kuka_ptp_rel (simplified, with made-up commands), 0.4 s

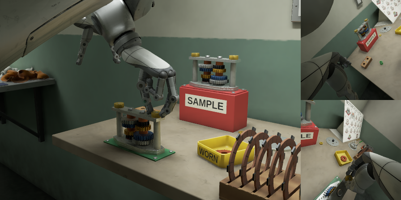R joints 121 16 -93 76 -84 101 -50, 540 114 110, 0 0 -100, 62 -78 0, 17, tips 15 31 134, 27 62 135, 7 68 136, -11 47 60. L joints 18 85 20 125 84 -95 38, 501 480 189, 0 0 -100, -100 0 0, 104, tips 9 10 133, 25 -112 135, 6 -113 135, -11 -113 131. Torso joints 506. Camera 236 -559 303, 38 90 -23, 92 -39 -1

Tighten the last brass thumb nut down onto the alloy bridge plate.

R: PTP_REL {A1 -0.07, A2 -0.03, A3 -0.03, A4 -0.05, A5 -0.23, A6 -0.24, A7 -0.26}
R: GRIP(21.8)
R: SET_thumb({thumb_x -0.5, thumb_y -4.0, thumb_z 0.4})
R: SET_index({index_x 1.3, index_y 3.9, index_z 0.0})
R: SET_middle({middle_x 2.1, middle_y 3.9, middle_z 0.6})
L: PTP_REL {A1 0.01, A2 -0.02, A3 -0.10, A4 -0.10, A5 -0.04, A6 0.06, A7 -0.08}
